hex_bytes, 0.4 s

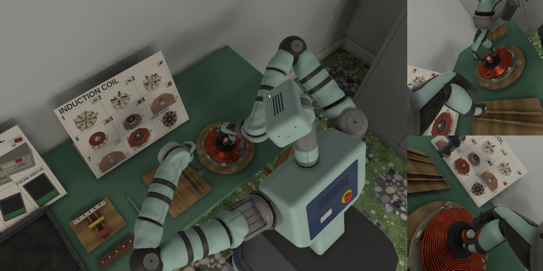R 83 1138 704, -3 100 6, -76 -7 64, 29, tips 12 18 104, 20 60 106, 6 59 105. L -45 1083 589, 1 100 0, -26 0 -97, 15, tips 13 -20 105, 12 -59 105, 6 -37 62. Base. Camera 1960, 0 84 53, 100 0 0

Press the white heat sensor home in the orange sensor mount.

7FA88F73A79B833808A4080C8047F4800800800800800800800800800800800800D00800800800800800800800800800800800800
